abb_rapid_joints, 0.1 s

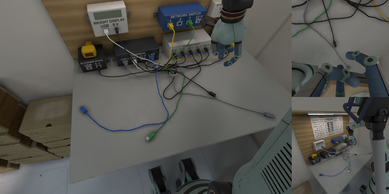R joints 19 0 97 -9 74 80, 373 -175 1020, -10 -19 -98, -10 -98 20, 34, tips 0 28 102, 20 11 147, -20 11 146. Torso joints 133. Base. Head -15 56. Camera 55 192 1371, 54 -14 -83, -26 -97 0
MoveAbsJ [19.2,0.4,96.8,-8.7,73.8,79.8], vmax, fine, tool0;
g_MoveTo 33.7;
Set_thumb [0.0,28.2,102.5];
Set_index [20.2,11.1,146.8];
Set_middle [-20.3,11.1,146.4];
Set_torso [133.2];
Set_base [0.0,0.0,0.0];
Set_head [-14.9,55.9];

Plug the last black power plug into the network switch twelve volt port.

MoveAbsJ [17.4,3.6,98.5,-12.7,74.6,98.3], vmax, fine, tool0;
g_MoveTo 33.5;
Set_index [20.1,11.1,146.8];
Set_middle [-20.3,10.9,146.5];
Set_base [0.2,0.0,0.0];
